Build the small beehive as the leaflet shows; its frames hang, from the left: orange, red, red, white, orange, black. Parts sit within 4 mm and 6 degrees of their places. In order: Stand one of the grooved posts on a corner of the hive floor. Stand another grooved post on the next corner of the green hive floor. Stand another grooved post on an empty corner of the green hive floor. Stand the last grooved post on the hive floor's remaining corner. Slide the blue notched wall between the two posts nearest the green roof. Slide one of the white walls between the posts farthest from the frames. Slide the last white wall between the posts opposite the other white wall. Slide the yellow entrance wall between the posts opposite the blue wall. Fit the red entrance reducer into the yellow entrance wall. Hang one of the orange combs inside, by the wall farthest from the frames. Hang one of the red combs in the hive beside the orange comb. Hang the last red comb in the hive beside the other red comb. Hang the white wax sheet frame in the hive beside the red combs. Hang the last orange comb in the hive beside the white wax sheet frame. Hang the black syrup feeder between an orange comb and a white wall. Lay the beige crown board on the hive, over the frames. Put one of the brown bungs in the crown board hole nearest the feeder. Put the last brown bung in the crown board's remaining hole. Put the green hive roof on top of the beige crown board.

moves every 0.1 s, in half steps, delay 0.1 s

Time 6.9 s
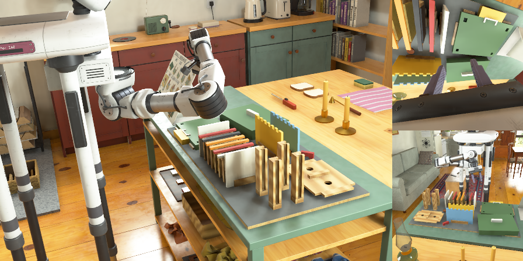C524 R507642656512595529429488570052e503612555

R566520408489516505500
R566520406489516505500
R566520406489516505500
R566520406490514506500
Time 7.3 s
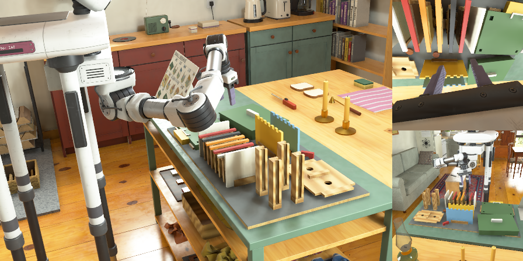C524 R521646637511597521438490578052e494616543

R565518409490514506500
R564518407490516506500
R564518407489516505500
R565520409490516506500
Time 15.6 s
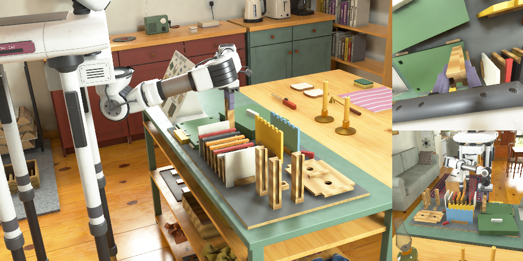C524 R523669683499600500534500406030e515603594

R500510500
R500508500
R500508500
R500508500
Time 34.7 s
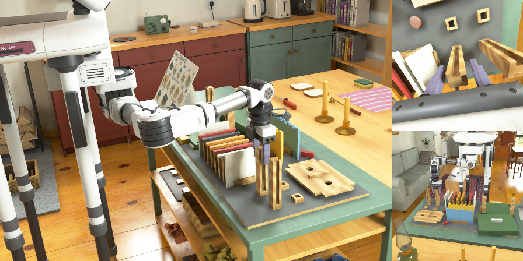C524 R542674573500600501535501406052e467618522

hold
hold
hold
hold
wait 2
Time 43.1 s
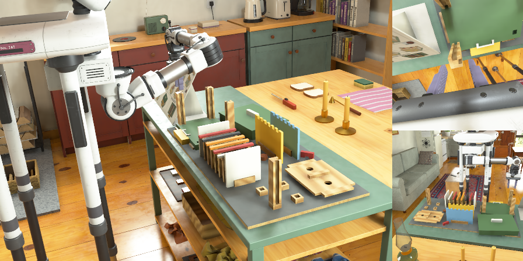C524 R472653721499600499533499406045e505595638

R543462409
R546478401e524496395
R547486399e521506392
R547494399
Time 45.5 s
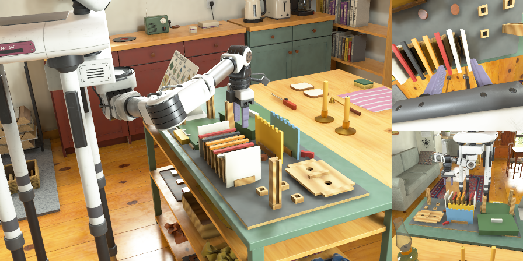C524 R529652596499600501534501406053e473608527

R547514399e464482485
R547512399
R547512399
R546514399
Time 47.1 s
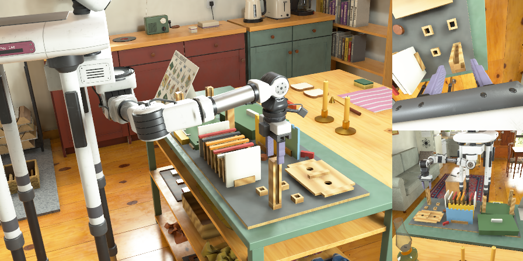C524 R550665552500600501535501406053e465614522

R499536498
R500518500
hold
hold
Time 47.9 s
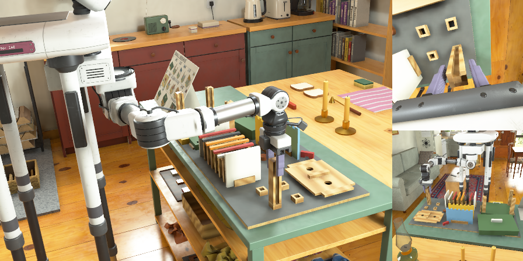C524 R550673552500600501535501406038e465618521

hold
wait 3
R500486500
R500466500
R500438504500498500500
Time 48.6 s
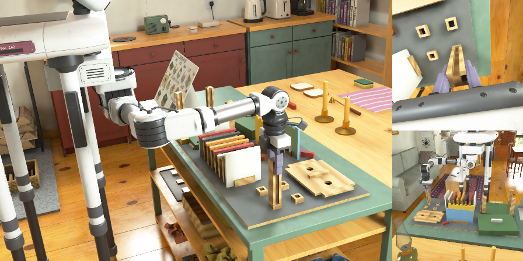C524 R550673552500600501535501406030e465618521

R496416510500496500500
R487404527500490500500
R478406546500484500500
R467418567500476500500e504466509
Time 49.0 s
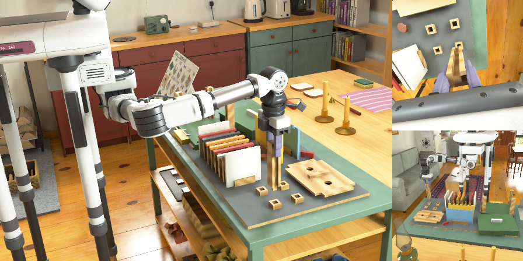C524 R549657555500600501538501408030e465609522

R460432581500470500500e501456513
R454448590501466502500e498444516
R452460595501464502500e502454516
R450470600501464502500
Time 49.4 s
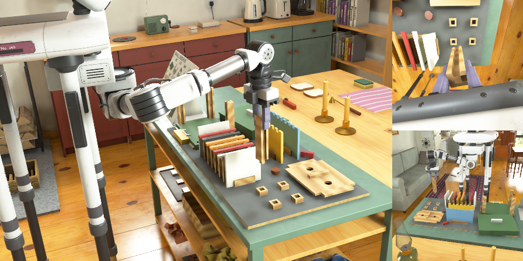C524 R541642571500600500556500417030e465599525

R448478601501462502500
R448480601501462502500
R448482601500462500500
R449482603502462499500
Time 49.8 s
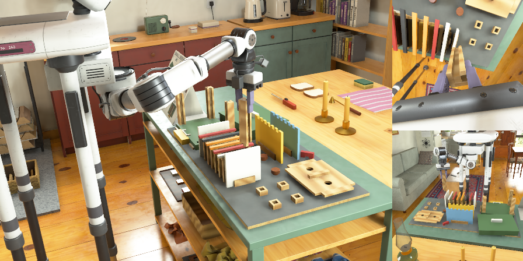C524 R530636592499600500577501436030e468595528

R449482603503462501500
R449482603501462502500
R448482601500462500500e560498547
R448486601500462500500
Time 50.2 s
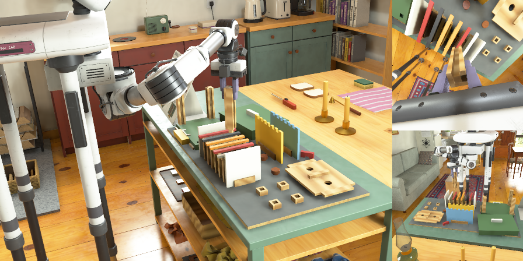C524 R519632613499600500591501459030e477591536

R448492601501462502500
R449496603501462502500
R449502603502462499500
R448512601502462499500
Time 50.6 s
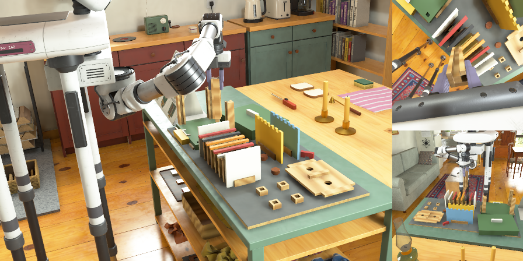C524 R508630634499600500599501486030e490589548

R449522598501464502500
R452536595501466502500
R456550589500468500500e550516586
R460568577502470499500e549538579
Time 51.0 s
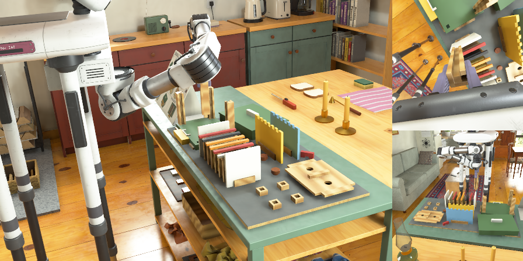C524 R497636658499600499599502516030e504589571

R468584565503476501500e543546569
R478598546501484502500
R486600529500488500500
R493580514
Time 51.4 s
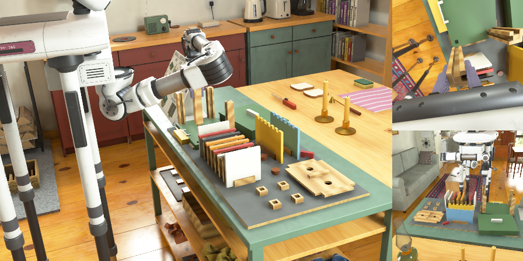C524 R491652669498600499595502531030e510595581

R498554505
R500528500
R502512499
R502504499
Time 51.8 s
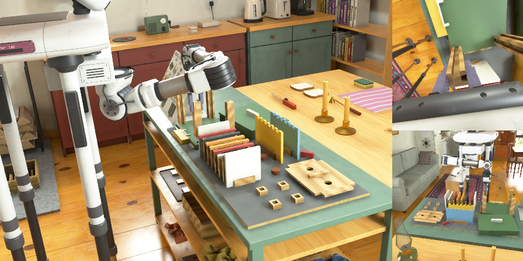C524 R489664671498600499594502534030e512601584

hold
hold
hold
R499504498
R497508499
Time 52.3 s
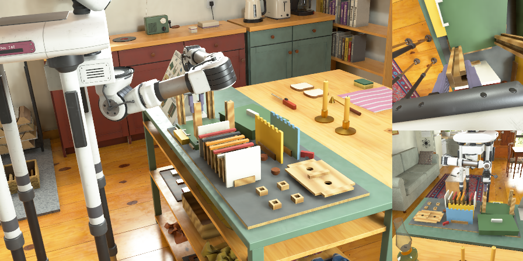C524 R490665671498600499594502533030e512601584

R498510501
R498510501502500499500
R500510500
R499512498
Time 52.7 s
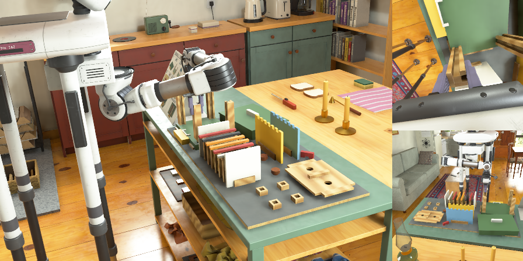C524 R489667671499600500594501533030e513602584

R500512500
R500512500
R500510500
R500510500
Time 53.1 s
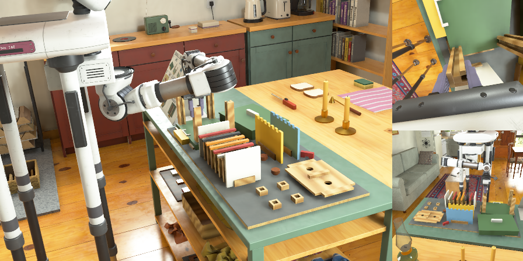C524 R489670671499600500594501533030e513603584

R500510500
R500510500
hold
R500500500
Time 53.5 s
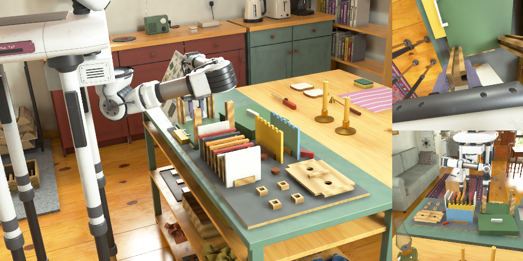C524 R489671671499600500594501533030e513604584

hold
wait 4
R500500500500500500514
hold
hold
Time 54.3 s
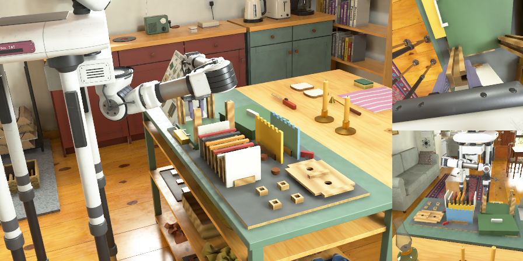C524 R489671671499600500594501533030e513604584

hold
hold
hold
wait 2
R500482500
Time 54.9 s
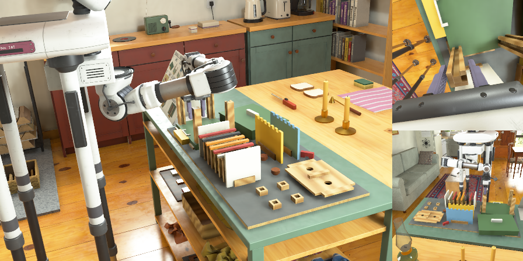C524 R489671671499600500594501533044e513604584

R500460500
R500432500
R504416498500500500489
R524418495
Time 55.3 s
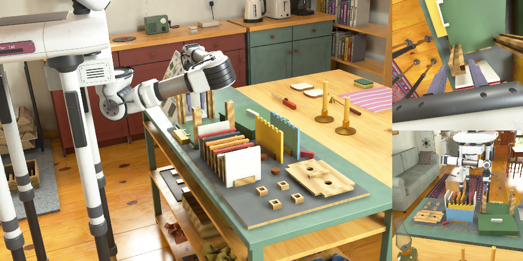C524 R489661671499600500594501533044e512600583

R552436490
R579464483498500501500
R596488481
R602506480
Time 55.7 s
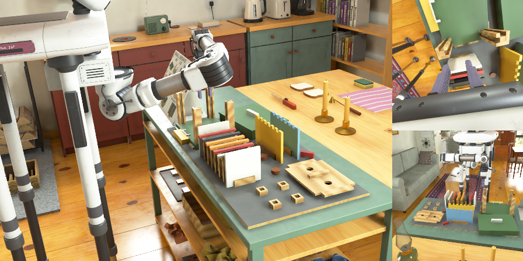C524 R502650668499600500594501533033e510596579

R604514479
R603520478
R601524478
R602528480
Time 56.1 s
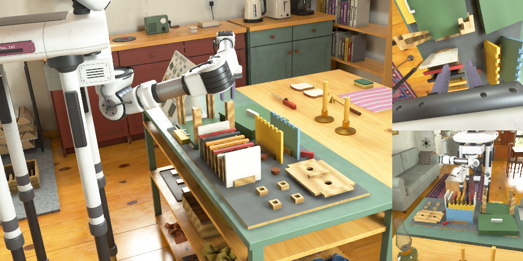C524 R523653664498600500594502533033e510601575

R602530480499498498500
R600530481
R600530481
R600530481
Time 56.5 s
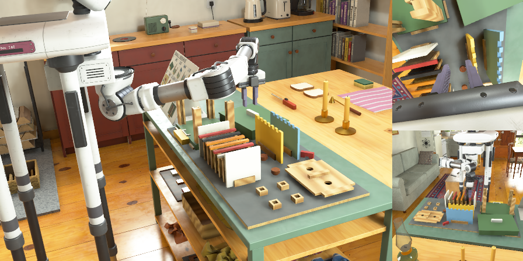C524 R545659660498600500594502534033e512606576

R600530481
R598530482
R592528482
R572522486
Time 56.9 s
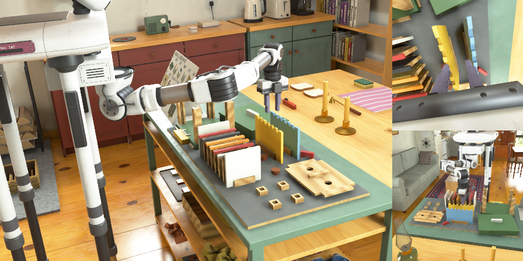C524 R566665655498600500594502534033e514611581

R551514492
R526506496
hold
hold
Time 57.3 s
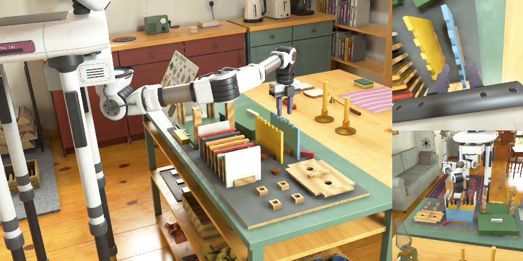C524 R575668654498600500594502534033e516613586

R501500502
R501502502
R499516503
R498534501
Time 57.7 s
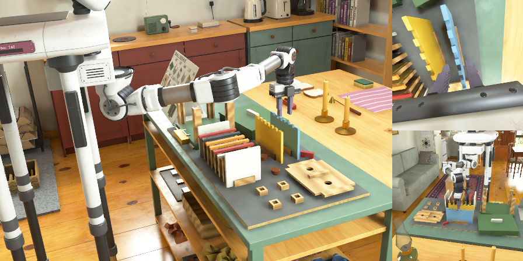C524 R575669654499600500594501534033e515613586

R500552500
R500562500
R500552500
R500534500
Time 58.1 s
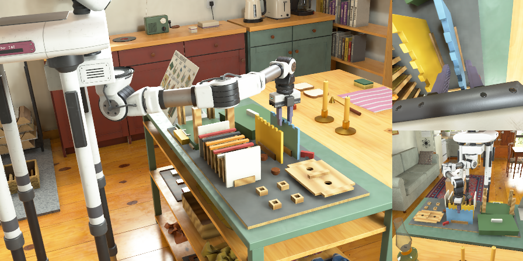C524 R574680654499600500594501534033e516618586

R500514500
hold
hold
R500500500500500500467
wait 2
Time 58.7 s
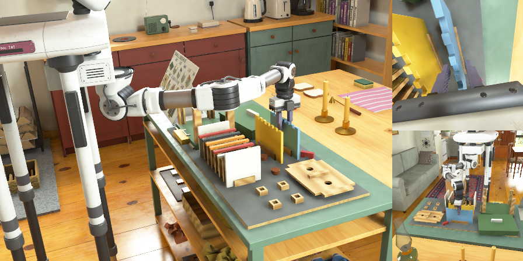C524 R574683654499600500594501534033e516620586

hold
hold
hold
hold
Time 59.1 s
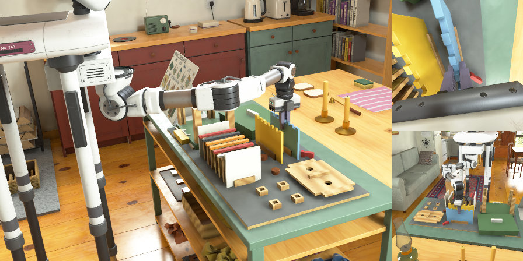C524 R574683654499600500594501534010e516620586

hold
R500486500
R500468500
R498438501
R493416505
R481404516
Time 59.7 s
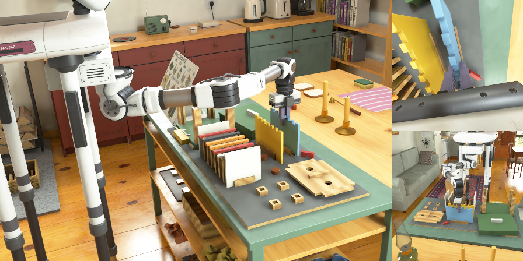C524 R574676654499600500594501534010e516617586

R466402533
R452410546
R440422555
R433432559
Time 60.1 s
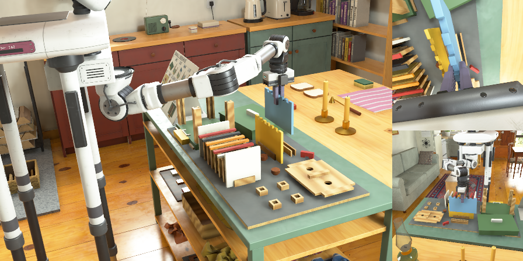C524 R568656660499600500594501534010e515606588

R429438564
R428444566501500502500
R425450569
R425454569
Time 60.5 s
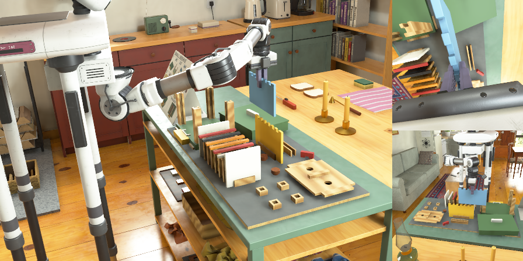C524 R554643673499600500594501534010e513599594

R423456570
R421460571
R419462572
R419468572
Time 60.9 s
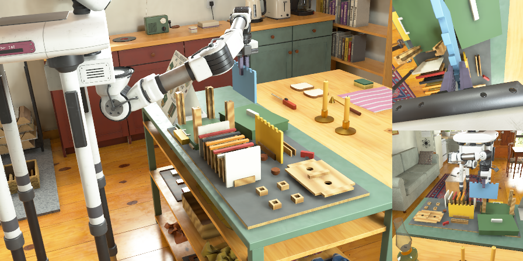C524 R537634688499600499594501534010e512593604

R420476574
R423494570
R431512565
R453526543
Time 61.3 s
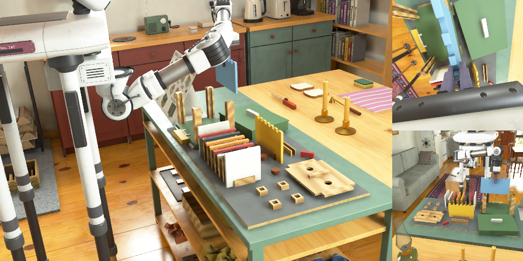C524 R521629703499600499594501534010e509589616

R478532520
R493524505
R499512503
hold
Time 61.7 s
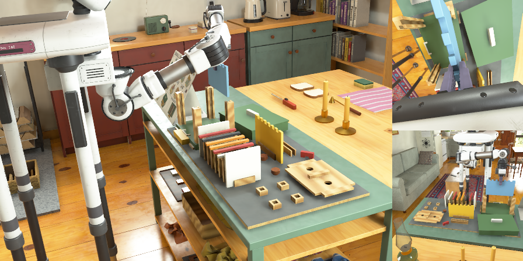C524 R514635709499600499594501534010e509591621

hold
hold
R499500498
R500504500
R500508500
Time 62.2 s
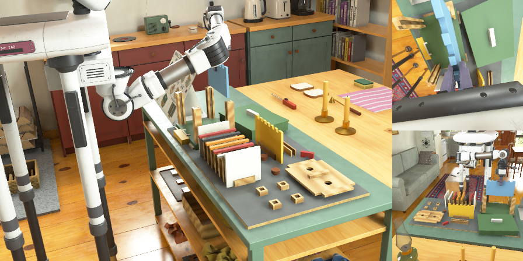C524 R514635709499600499594501534010e509592621

R500510500
R500510500
R500510500
R500512500
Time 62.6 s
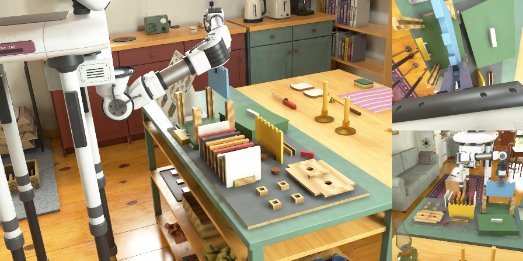C524 R514637709499600499594502534010e510593621

R500512500
R500510500
hold
R500500500498500501500
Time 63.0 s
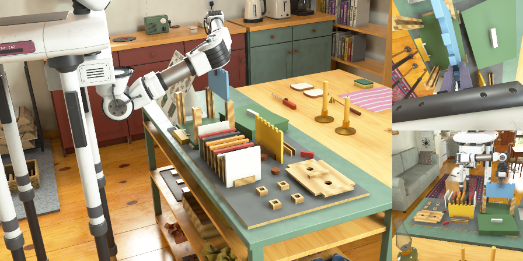C524 R514640709499600499594501534010e510594620

hold
hold
R500518500
R500538500
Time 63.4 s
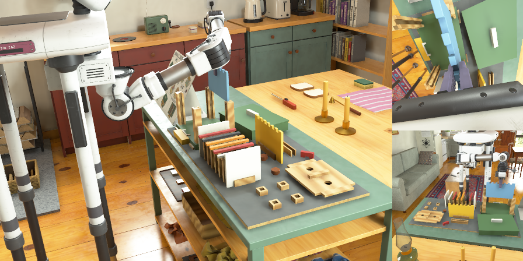C524 R514640709498600499594502534010e510594621

R499558498
R497568499
R500574500
R500576500
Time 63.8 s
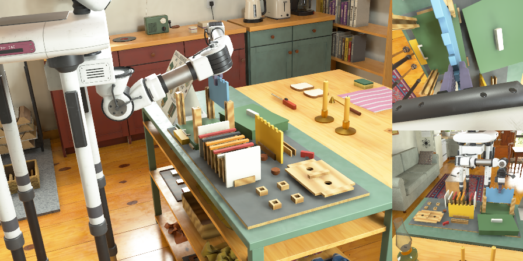C524 R513653709498600499594502534010e512599620

R500574500
R500572500
R500568500500500500500
R500560500
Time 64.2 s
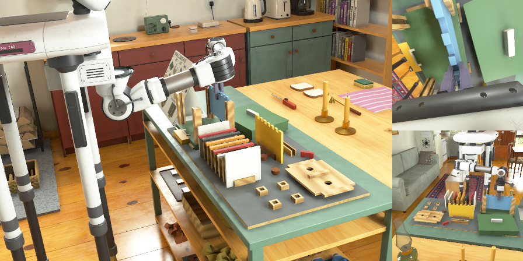C524 R514669709498600499594502534010e514606620

R500542500
R502524499
R500510500
R500504500
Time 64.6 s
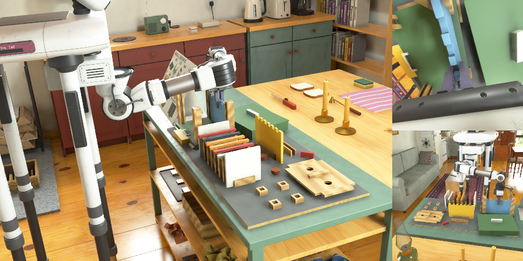C524 R513676709498600499594502534010e515611620

hold
hold
R500500500
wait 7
R500500500500500500514
hold
hold
hold
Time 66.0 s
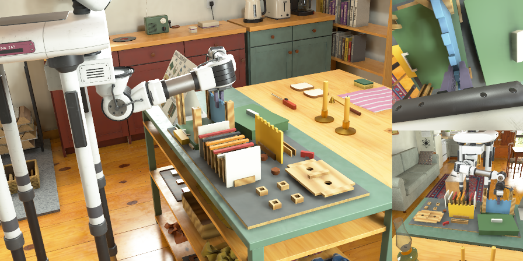C524 R513676709499600499594502534010e515611620

hold
hold
hold
hold
